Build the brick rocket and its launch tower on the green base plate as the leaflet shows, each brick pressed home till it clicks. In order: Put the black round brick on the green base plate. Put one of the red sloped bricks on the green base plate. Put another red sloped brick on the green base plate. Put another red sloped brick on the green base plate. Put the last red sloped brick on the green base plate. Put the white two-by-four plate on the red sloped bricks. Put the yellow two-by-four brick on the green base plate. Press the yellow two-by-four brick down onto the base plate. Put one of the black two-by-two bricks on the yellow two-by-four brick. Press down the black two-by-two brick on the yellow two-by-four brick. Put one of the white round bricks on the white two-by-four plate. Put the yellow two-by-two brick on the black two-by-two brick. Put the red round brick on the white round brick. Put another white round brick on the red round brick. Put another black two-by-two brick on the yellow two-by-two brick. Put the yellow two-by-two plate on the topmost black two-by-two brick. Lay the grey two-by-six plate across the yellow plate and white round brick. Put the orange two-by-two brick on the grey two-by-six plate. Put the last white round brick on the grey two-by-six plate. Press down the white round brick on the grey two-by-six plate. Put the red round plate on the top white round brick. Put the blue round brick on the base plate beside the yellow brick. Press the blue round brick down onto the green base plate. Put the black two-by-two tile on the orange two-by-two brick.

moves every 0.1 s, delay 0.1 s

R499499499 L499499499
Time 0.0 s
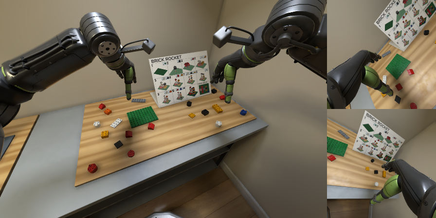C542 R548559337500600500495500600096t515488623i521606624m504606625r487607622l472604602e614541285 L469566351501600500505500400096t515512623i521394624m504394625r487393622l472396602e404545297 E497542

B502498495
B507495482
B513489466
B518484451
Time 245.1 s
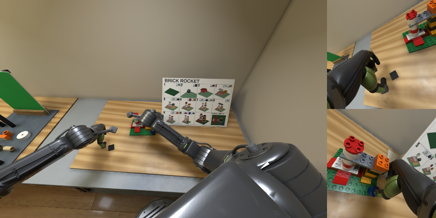C546 R488657360501600499523500597033t513514624i515580625m506544574r490541566l479539560e545627297 L426642329500600500530500405027t516483606i516424607m507457574r490460566l479461559e388583244 E469546

R501512497
R502513497t504500501
Rt505500501
hold
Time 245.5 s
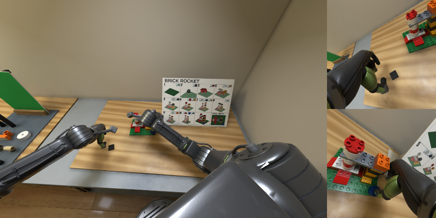C546 R487657360500600499523501597032t512515623i515580625m506544574r490541566l479539560e544627297 L426642330500600500530500405027t516483606i516424607m507457574r490460566l479461559e388583245 E469546

Rt506500501
Rt507499501
R501513497
R501515497t507499502
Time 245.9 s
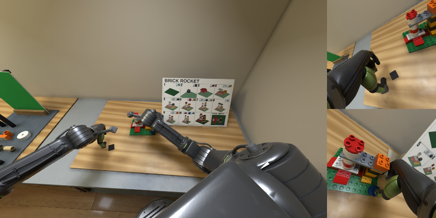C546 R487657360500600498523502597032t513515624i515580625m506544574r490541566l479539560e544627297 L426642330500600500530500405027t516483606i516424607m507457574r490460566l479461559e388583245 E469546

R501516497t506498502
Rt507498502
Rt508498501
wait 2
R501509498t509497501
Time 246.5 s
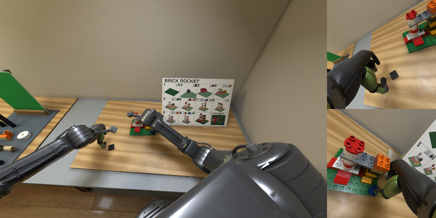C546 R487657361500600498523502597031t513515624i515580625m506544574r490541566l479539560e544627298 L426642330500600500530500405027t516483606i516424607m507457574r490460566l479461559e388583245 E469546

R501502499
R501497499
R501492499t501499500e503498502 L500500499
R503483497502498500500t496508499i501493500m500500499l500500499e506496505 L501509498
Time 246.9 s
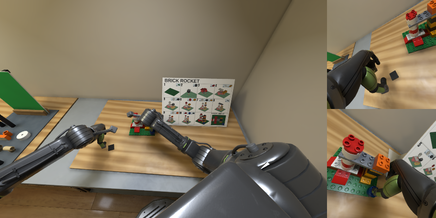C547 R487657360501600498523502597034t521513625i515580625m506544574r490541566l479539560e544627297 L426642329501600500530499405027t516483606i516424607m507457574r490460566l479461559e388583244 E469546

R508476496501495500500t496519497i502483498m500500497r500500497l500500498 L502520498
R522476494501491500500t496503500i500498500m500500501r500499500l501500500 L502529500
R536481491501488500500t497497500m500500501r500500501l500500501 L501532501
R545487489500486501500 L501528500
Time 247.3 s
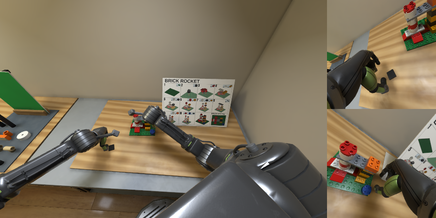C546 R492649358501600500516500599016t517525624i516568625m506544572r490540564l479539558e550626298 L426651329501600500530499405027t516483606i516424607m507457574r490460566l479461559e390587244 E469546

R548491488500485501500 L501519499501499500500
R549494488500484500500t500499500 L500509499
R547496488500485500500
R544496488500486500500
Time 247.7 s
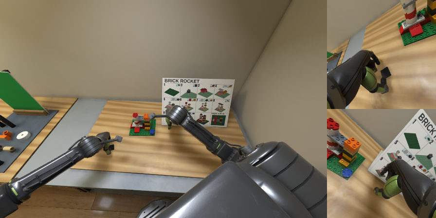C547 R513645354500600500493500600027t515518624i515576625m506544574r490541566l478539560e576622292 L426660329501600500531500405027t516483606i516424607m507457574r490460566l479461559e392592243 E469546

R540496489500487500500
R531497492500490500500
R521498494500494500500
R510499497500497500500
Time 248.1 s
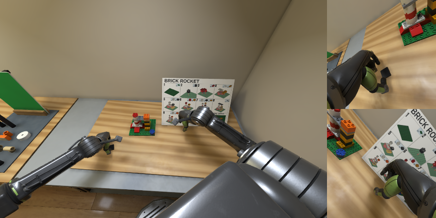C546 R530643350500600500474500597027t515517624i515576625m506544574r490541566l478539560e597612283 L426660330501600500531500405027t516483606i516424607m507457574r490460566l479461559e392592244 E469546

hold
hold
hold
hold
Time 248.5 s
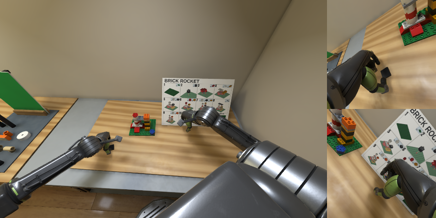C546 R533643349500600500471500596027t515517624i515576625m506544574r490541566l478539560e600610281 L426660330501600500531500405027t516483606i516424607m507457574r490460566l479461559e392592244 E469546

hold
R499498498
L501499498
hold
hold
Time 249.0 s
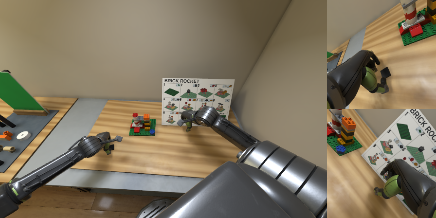C546 R532643349500600500472500596027t515517624i515576625m506544574r490541566l478539560e600610282 L426660330501600500531500405027t516483606i516424607m507457574r490460566l479461559e392592243 E469546

hold
L499505499500500501500e501500502
Re502498502 L498512498e503503502
L498514498e503506500
L499513498t501495500i501505500e504506500
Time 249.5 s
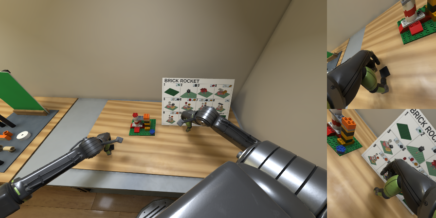C546 R532643349500600500472500596027t515517624i515576625m506544574r490541566l478539560e600609282 L426662329500600500531500405027t516483606i516424607m507457574r490460566l479461559e393592244 E469546

R500499498 L500509499
L500505499
L499503498i500505501
L499501498t500499500i500504501
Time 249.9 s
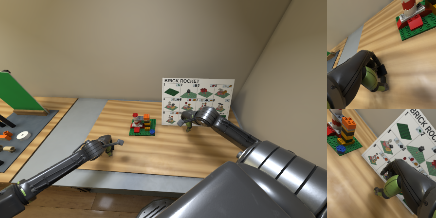C546 R532643349500600500472500596027t515517624i515576625m506544574r490541566l478539560e601609282 L426667329500600500531500405021t517478606i517429607m507457574r490460566l479461559e394595244 E469546

L499501498500499500500t500499500i500504501
Lt500496500i500505500
hold
Lt500499500i500501500
